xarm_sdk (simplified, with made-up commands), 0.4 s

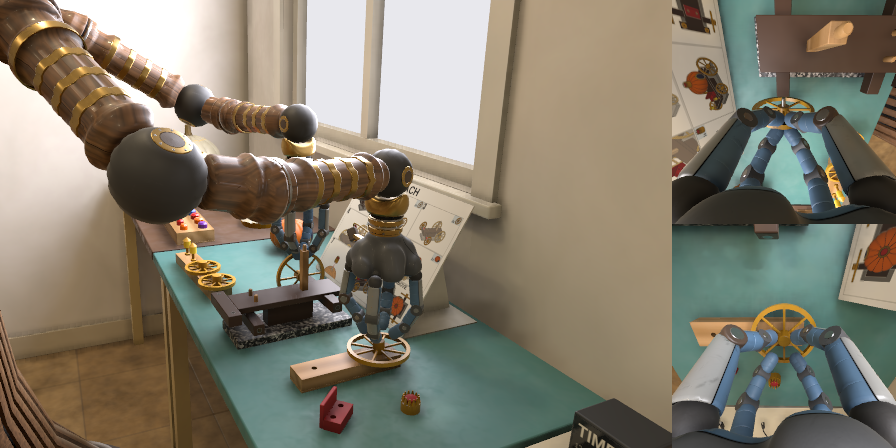R 652 -433 77, 0 0 -100, 75 -66 0, 33, tips 0 -26 179, 26 0 179, 0 26 179, -26 0 179. L 613 -123 122, 0 -6 -100, -66 -75 5, 9, tips 0 15 177, 14 1 177, -1 -14 178, -14 -1 177. Base. Camera 196 -1237 546, 39 87 -29, 91 -40 3
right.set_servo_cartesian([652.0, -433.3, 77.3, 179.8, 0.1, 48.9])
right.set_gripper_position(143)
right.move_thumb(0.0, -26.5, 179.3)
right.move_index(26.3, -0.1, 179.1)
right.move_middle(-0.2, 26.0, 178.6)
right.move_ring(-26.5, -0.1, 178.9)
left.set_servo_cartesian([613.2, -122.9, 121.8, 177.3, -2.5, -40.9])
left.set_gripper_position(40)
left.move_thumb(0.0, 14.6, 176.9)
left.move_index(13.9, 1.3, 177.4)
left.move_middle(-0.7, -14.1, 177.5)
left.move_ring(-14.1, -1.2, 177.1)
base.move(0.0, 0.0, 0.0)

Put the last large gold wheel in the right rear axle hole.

right.set_servo_cartesian([652.3, -432.4, 56.6, 179.8, 0.1, 48.9])
right.set_gripper_position(95)
right.move_thumb(0.0, -18.5, 179.3)
right.move_index(18.3, -0.1, 179.2)
right.move_middle(-0.2, 19.0, 178.6)
right.move_ring(-19.0, -0.1, 178.9)
left.set_servo_cartesian([614.3, -130.9, 121.0, 177.3, -2.5, -40.9])
left.set_gripper_position(2)
left.move_thumb(-3.0, 0.6, 167.9)
left.move_index(-4.4, -11.7, 165.4)
left.move_middle(11.5, 5.0, 165.5)
left.move_ring(5.6, 11.3, 164.0)
base.move(0.0, -0.1, 0.0)
